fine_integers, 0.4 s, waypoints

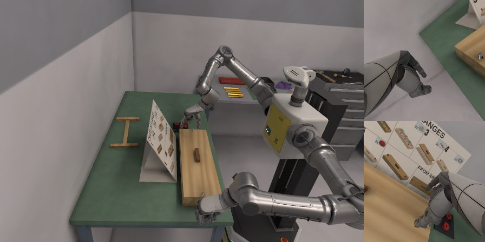R 581 -140 136, 0 4 -100, 100 -6 0, 59, tips 10 0 134, 16 103 136, 7 47 80, -11 43 72. L 598 478 103, 0 0 -100, -100 8 0, 14, tips 15 -29 134, 16 -72 135, 7 -47 80, -11 -43 71. Base. Camera 799 1021 866, -12 -85 -51, -99 10 7
58133,-13990,13594,-22691,-21287,-409,5868,1028,-16,13397,1639,10269,13555,710,4675,8024,-1059,4303,7194,59838,47847,10287,21248,-23124,65,1377,1505,-2944,13450,1624,-7198,13514,708,-4684,7975,-1073,-4298,7143,0,0,0

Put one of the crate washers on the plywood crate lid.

58592,-18567,13182,-22656,-21294,-454,3537,1446,1670,12428,1645,8602,12703,713,4674,8012,-1107,4332,7240,59840,47830,10298,21323,-23082,25,1323,1480,-2858,13377,1611,-7184,13508,694,-4712,7969,-1075,-4297,7152,-4,16,0
